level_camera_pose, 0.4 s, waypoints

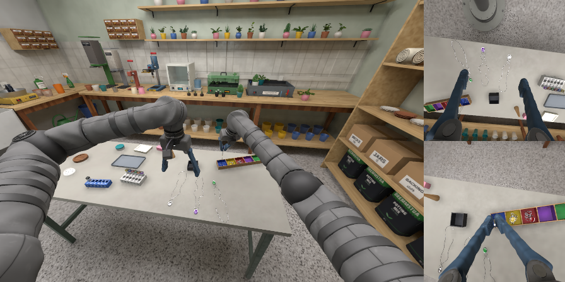R 66 485 647, -18 89 41, 97 10 22, 3. L -125 416 406, 0 100 0, -98 0 19, 124. Camera 625, 0 56 83, 100 0 0
R517621412482589541597510522003 L469604351500600500402500519124

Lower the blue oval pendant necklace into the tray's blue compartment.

R516642412477588542596515523000
